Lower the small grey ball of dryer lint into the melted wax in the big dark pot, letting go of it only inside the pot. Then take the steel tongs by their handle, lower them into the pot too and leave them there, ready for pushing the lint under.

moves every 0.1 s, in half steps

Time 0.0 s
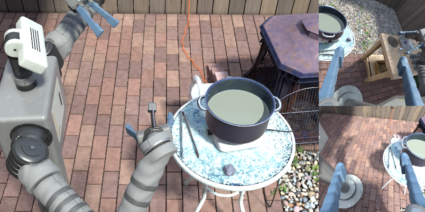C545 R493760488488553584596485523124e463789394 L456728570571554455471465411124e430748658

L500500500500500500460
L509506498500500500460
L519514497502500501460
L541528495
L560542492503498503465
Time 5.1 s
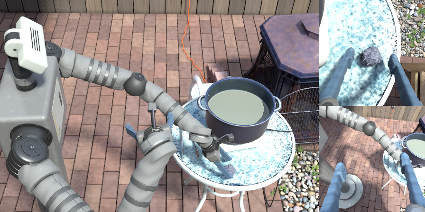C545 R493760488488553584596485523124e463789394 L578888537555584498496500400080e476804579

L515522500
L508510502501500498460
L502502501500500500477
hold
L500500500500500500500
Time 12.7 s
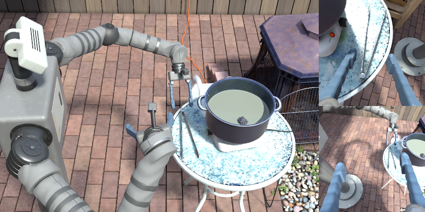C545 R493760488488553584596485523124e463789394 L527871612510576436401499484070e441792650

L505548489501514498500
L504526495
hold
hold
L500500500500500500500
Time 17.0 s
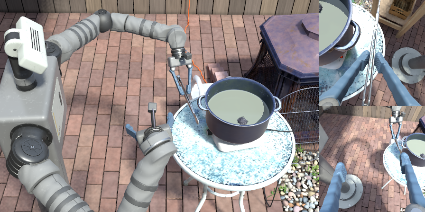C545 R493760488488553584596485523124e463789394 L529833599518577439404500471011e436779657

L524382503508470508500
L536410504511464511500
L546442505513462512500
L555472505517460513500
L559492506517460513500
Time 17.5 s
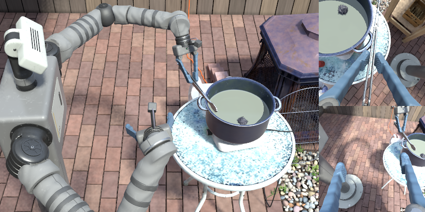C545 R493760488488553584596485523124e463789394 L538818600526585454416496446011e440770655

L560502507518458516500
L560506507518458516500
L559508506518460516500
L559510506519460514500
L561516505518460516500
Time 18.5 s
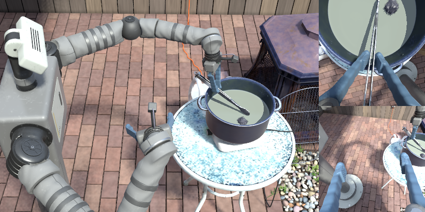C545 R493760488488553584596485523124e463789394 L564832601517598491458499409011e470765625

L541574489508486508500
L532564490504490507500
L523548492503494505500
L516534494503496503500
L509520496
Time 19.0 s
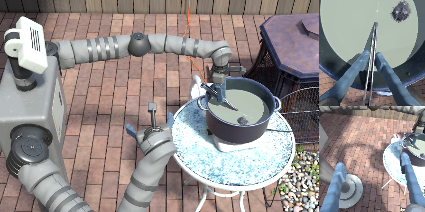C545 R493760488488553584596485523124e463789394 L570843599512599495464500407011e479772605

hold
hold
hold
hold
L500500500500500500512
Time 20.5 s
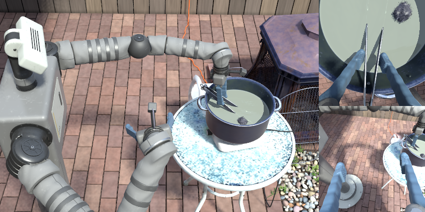C545 R493760488488553584596485523124e463789394 L571844599512599496464500407039e479772603

hold
hold
hold
L500492500
L500480500498500499500
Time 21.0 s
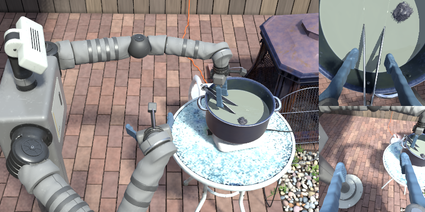C545 R493760488488553584596485523124e463789394 L571843599512599496464500407061e479772603

L500456500499500498500
L498434501
L496410501499500496500
L494390500497500495500
L482382503496500493500
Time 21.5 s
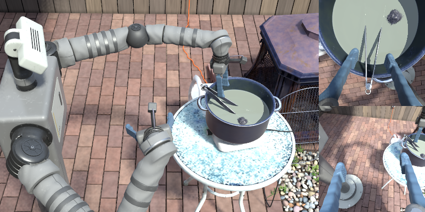C545 R493760488488553584596485523124e463789394 L570826599516599495465500406061e477764610

L465382507494500490500
L440398512493500488500
L414418518494500486500
L395440520492500483500
L384460522492500483500
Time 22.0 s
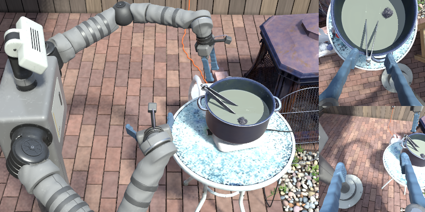C545 R493760488488553584596485523124e463789394 L557808601525596491465501406061e462754634

L382472521490502483500
L386480520492502485500
L400482518491502487500
L415486516493500490500
L435490511494500492500
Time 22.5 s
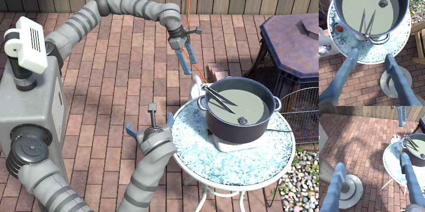C545 R493760488488553584596485523124e463789394 L533802606538592486464500407061e438757655

L452494509497500495500
L469496506
hold
hold
L500500500498500499500
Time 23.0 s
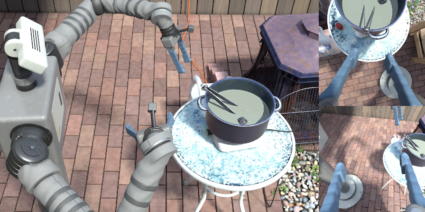C545 R493760488488553584596485523124e463789394 L527802607539591485464500407061e432758659

L500500500
hold
hold
hold
hold
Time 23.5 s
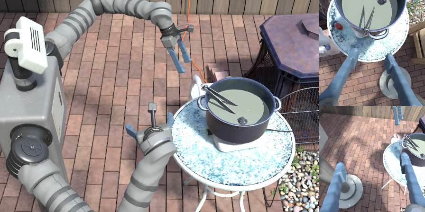C545 R493760488488553584596485523124e463789394 L527802607540590484464499407061e431758659

hold
hold
hold
hold
hold
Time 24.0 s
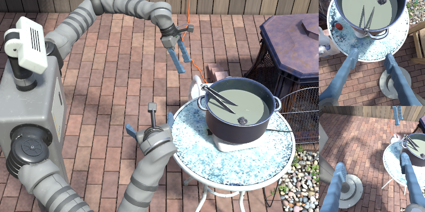C545 R493760488488553584596485523124e463789394 L527802607540591484464499407061e431758659

hold
hold
hold
hold
hold
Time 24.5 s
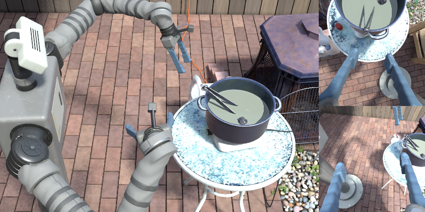C545 R493760488488553584596485523124e463789394 L527802607540591484464499407061e431758659

done
